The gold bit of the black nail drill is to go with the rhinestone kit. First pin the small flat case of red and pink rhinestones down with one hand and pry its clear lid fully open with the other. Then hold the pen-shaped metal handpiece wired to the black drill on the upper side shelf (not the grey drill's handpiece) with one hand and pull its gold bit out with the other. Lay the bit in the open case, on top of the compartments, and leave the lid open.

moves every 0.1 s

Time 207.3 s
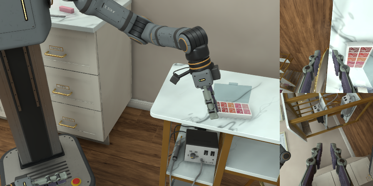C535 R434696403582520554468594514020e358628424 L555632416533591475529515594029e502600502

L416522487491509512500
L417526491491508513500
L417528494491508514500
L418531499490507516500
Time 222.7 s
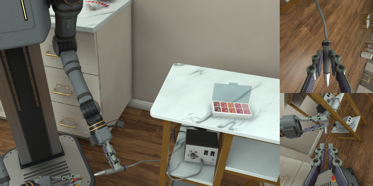C535 R446699405575533557518574435005e368624419 L479701423543570443536429439017e422624520

hold
hold
R499499500
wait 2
L498500505498502498500
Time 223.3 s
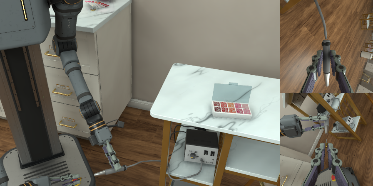C535 R445699405575532558518574435005e367624420 L479701423543570443536429439017e422624520

L497502511497504497500
R500498500 L495505522495508495500
R501495501501500498500 L493506532493512493500
R503488501503501496500 L493507540493517493500
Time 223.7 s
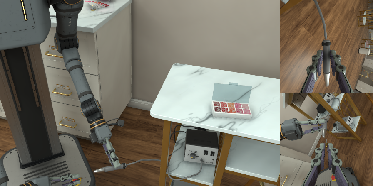C535 R445699405575532558518574435005e367624419 L479702427543566439530426440017e424622526

R506481501506502493500 L495507542494519493500
R506478500506502492500 L499505536496516495500
R506480500506502492500 L501503527498513497500
R504482499505501493500 L502502520500511499500
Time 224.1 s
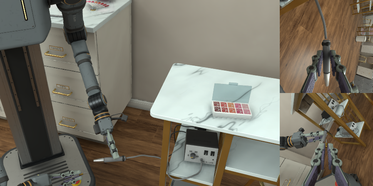C535 R447693405578523558523576439005e367625420 L478705440533559427513420441017e432617536

R504483499505501493500 L502502517501510499500
R503484499504501493500 L502502516502510500500
R504482499505501493500 L503502518502510500500
R505474498507502490500 L507503526504514499500
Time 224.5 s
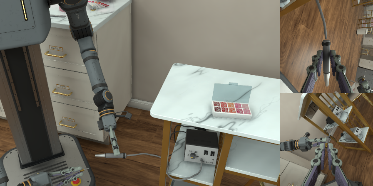C535 R448688404580514558528577442005e368624419 L479706445526560424505421439017e439614540

R506465497509503486500 L513504534506519499500
R506458495510503483500 L521504537508522498500
R505455493511503481500 L528504535510523497500
R503454491511504481500 L534504529512522494500
